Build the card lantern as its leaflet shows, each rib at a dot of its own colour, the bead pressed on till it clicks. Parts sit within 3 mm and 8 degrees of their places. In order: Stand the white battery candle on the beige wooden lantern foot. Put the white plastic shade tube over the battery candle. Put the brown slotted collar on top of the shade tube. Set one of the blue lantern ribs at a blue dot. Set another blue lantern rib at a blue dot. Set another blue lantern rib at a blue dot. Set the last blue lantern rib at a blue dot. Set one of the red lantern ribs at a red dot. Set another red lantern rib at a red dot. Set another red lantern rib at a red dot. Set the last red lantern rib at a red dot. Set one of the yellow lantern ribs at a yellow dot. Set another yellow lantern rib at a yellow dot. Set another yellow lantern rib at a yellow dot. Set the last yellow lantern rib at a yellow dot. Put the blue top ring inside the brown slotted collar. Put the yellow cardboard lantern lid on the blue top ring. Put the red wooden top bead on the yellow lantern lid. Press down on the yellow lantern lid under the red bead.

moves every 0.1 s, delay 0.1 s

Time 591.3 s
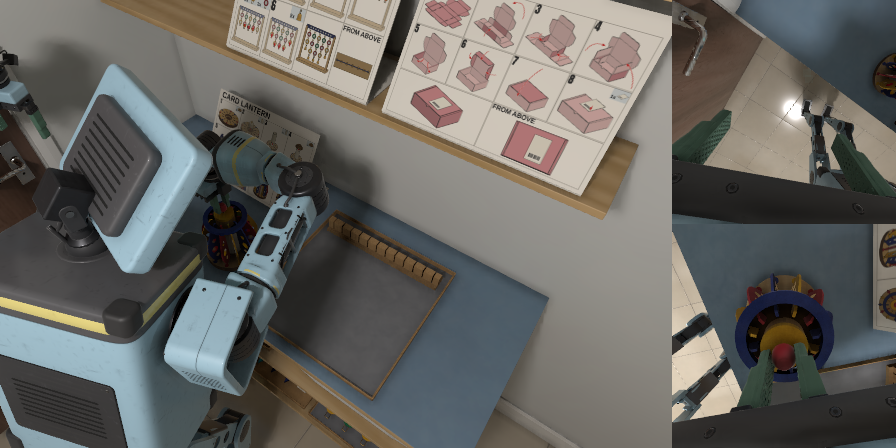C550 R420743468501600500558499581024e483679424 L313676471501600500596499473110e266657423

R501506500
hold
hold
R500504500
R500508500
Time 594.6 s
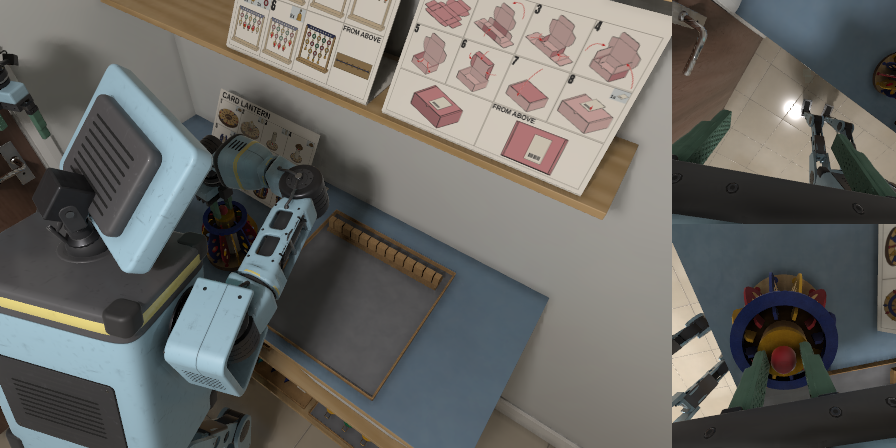C550 R420746468501600500558499581035e483680424 L313676471501600500596499473110e266657423

R500484500500500500540
R500471500500500500540
R500463499500500500540e500477496
R500460499500500500540
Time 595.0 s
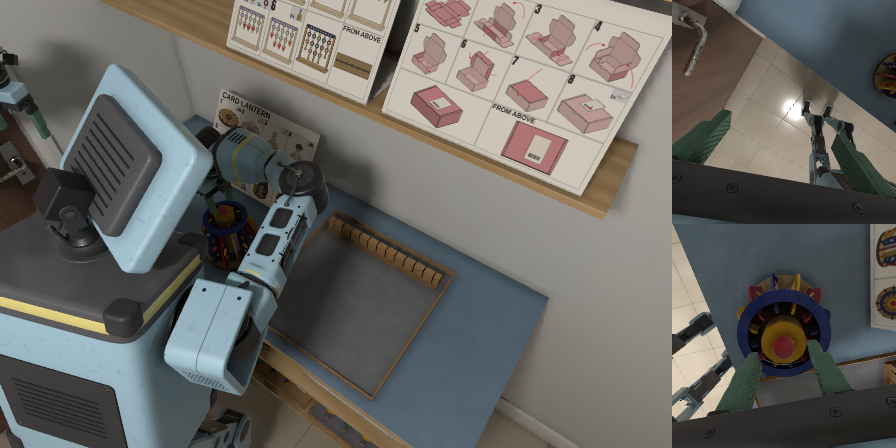C550 R420735468501600500558499581066e483674423 L313676471501600500596499473110e266657423

R500462500500500500540
R500471500500500500530
R500481500
R500491500
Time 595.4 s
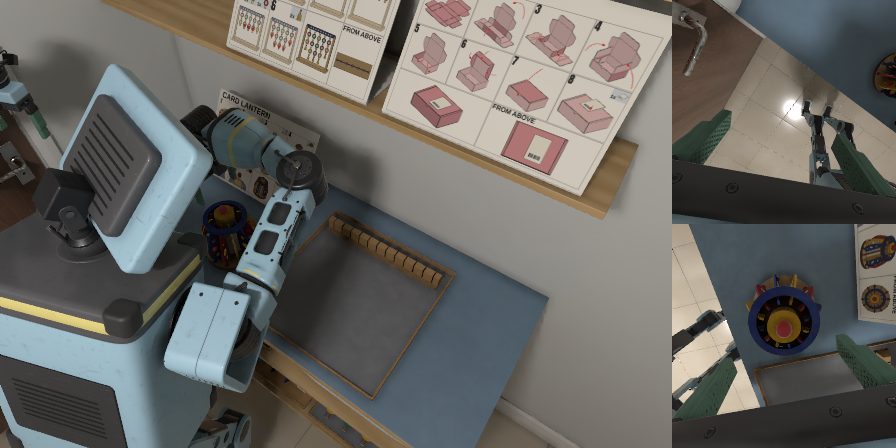C550 R420722468501600500559499581110e483668422 L313676471501600500596499473110e266657423

hold
R500500500
hold
hold
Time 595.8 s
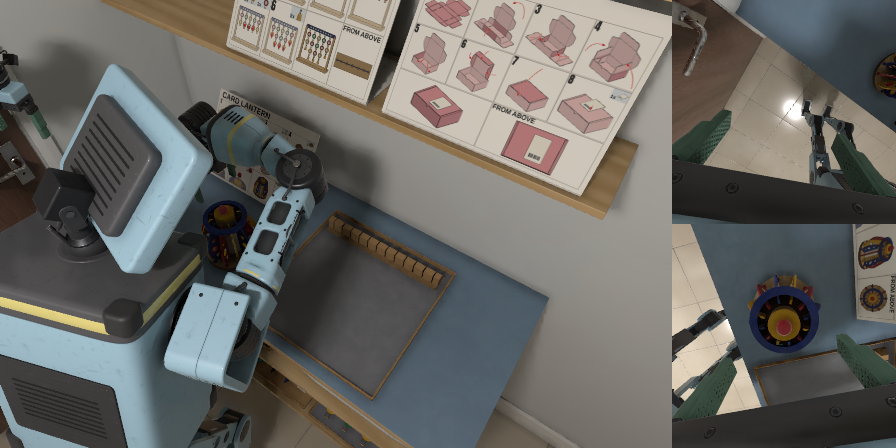C550 R420721468501600500559499581110e483667422 L313676471501600500596499473110e266657423

hold
hold
hold
hold
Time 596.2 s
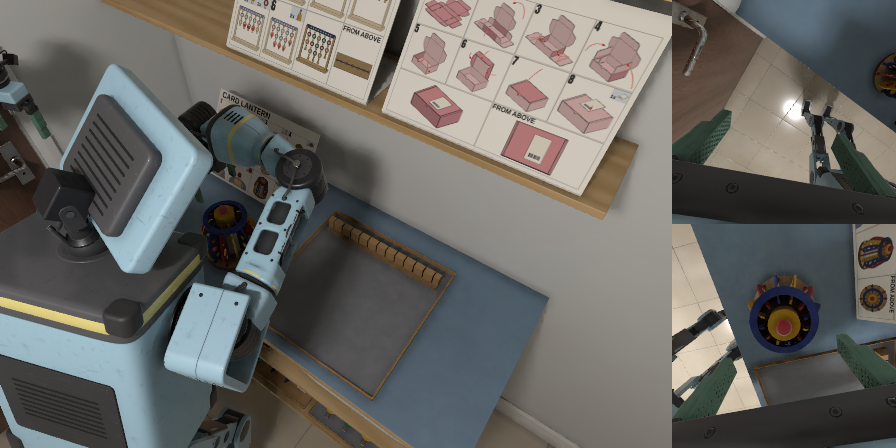C550 R420721468501600500559499581110e483667422 L313676471501600500596499473110e266657423

done
